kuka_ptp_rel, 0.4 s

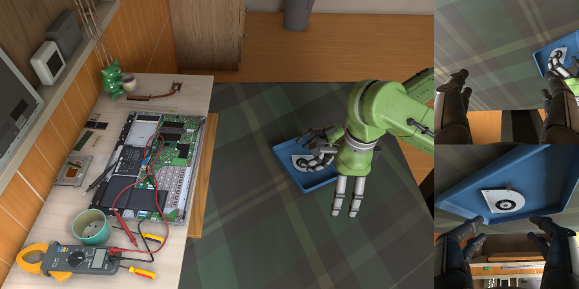R joints -32 -37 3 104 133 39 132, 355 -126 59, 72 5 -70, -7 100 0, 77, tips 18 -47 146, 18 47 147, -18 46 146, -18 -46 146. L joints -19 -56 81 83 127 139 -124, 330 112 244, 0 0 -100, 0 -100 0, 126, tips 18 74 147, 18 -74 147, -18 -74 147, -18 74 147. Torso joints 558. Camera 552 543 870, 9 -64 -76, -99 -10 -3

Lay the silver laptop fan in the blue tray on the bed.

R: PTP_REL {A1 -6.91, A2 -8.95, A3 3.40, A4 12.27, A5 -2.86, A6 11.05, A7 -1.02}
R: GRIP(99.3)
R: SET_thumb({thumb_x -0.4, thumb_y -11.3, thumb_z -0.1})
R: SET_index({index_x 0.0, index_y 11.4, index_z 0.0})
R: SET_middle({middle_x 0.0, middle_y 11.1, middle_z -0.1})
R: SET_ring({ring_x 0.0, ring_y -11.1, ring_z -0.1})
